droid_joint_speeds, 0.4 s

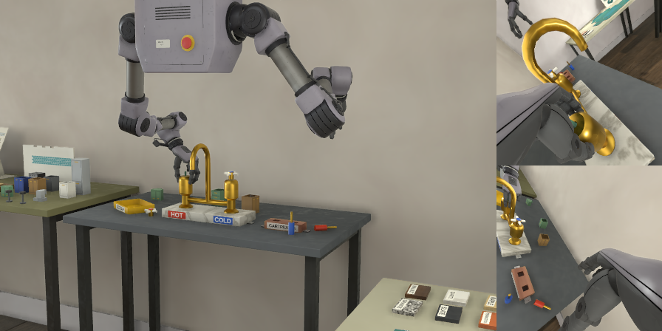R joints -8 38 133 45 -79 -4, 409 -305 358, 0 0 -100, 85 53 0, 96, tips 15 -12 123, 26 105 124, 5 106 125, -16 106 122, -40 102 103. L joints 12 17 79 54 -97 -96, 420 297 147, 0 0 -100, 10 100 0, 48, tips 15 -12 124, 23 -75 125, 5 -76 125, -11 -40 65, -27 -38 59. Torso joints 713. Base. Camera -1658 -1075 561, 88 46 -14, 47 -89 0

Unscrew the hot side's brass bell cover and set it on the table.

[0.01, -0.01, 0.00, 0.00, -0.01, -0.01, 0.00, 0.000, 0.000, 0.000, 0.000, 0.000, 0.000, 0.000, 0.000, 0.000, 0.000, 0.000, 0.000, 0.000, 0.000, 0.000, -0.29, 0.10, 0.34, 0.07, 0.52, 0.75, 0.67, 0.003, -0.039, -0.023, -0.003, 0.027, -0.012, 0.000, 0.024, -0.009, 0.000, 0.000, -0.006, 0.000, 0.000, -0.005, 0.000, 0.000, 0.000, 0.000]
